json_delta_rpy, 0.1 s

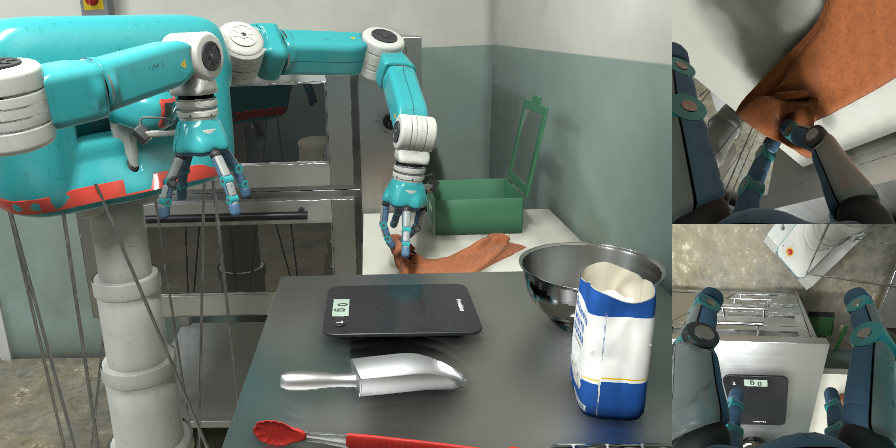R 290 15 220, 0 0 -100, 0 100 0, 126, tips 0 -73 123, 72 0 123, 0 72 123, -72 0 123. L 343 403 61, -10 -12 -99, 68 72 -15, 1, tips 0 4 124, 93 0 111, 0 -11 125, -93 0 111. Base. Camera 1098 -490 460, -69 66 -29, 70 71 -4

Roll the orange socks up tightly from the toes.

{"left": {"position": {"x": 2.3, "y": 3.8, "z": 3.0}, "rotation": {"roll": -2.8, "pitch": 2.3, "yaw": 1.3}, "grip": 0.00, "index": {"index_x": -0.9, "index_y": 0.0, "index_z": 0.6}, "ring": {"ring_x": 1.4, "ring_y": 0.0, "ring_z": 1.1}}}
